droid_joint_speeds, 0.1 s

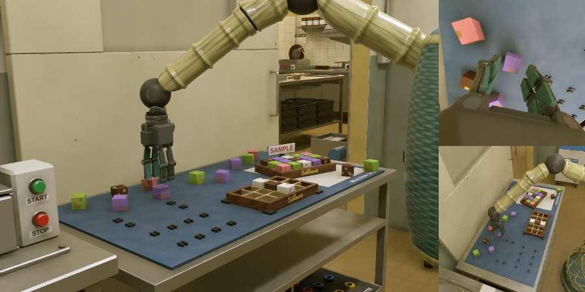R joints 126 -12 21 73 -13 -53 129, 857 90 83, 0 0 -100, -99 15 -1, 52. Torso joints 577. Camera -27 1115 427, 54 -82 -19, -84 -55 -2

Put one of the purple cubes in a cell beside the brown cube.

[-0.05, 0.01, -0.01, 0.01, -0.03, 0.05, -0.08, 0.54, -0.001]
